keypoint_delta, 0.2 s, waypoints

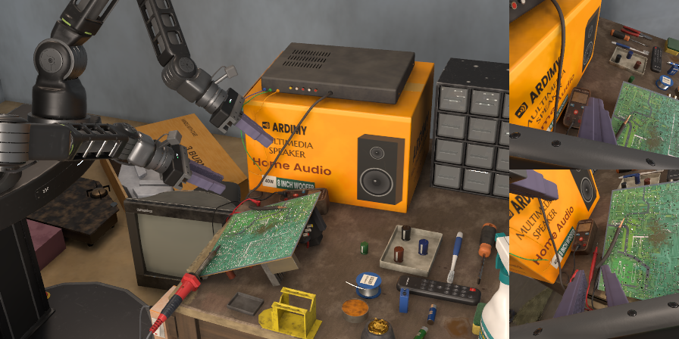R -146 934 1508, 76 61 22, 15 16 -98, 25. L -24 852 1558, 73 67 -11, -18 4 -98, 0. Camera 1785, -3 51 86, 100 6 0

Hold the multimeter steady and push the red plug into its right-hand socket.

R523524546506509470494505469 L537533488486518510482519519
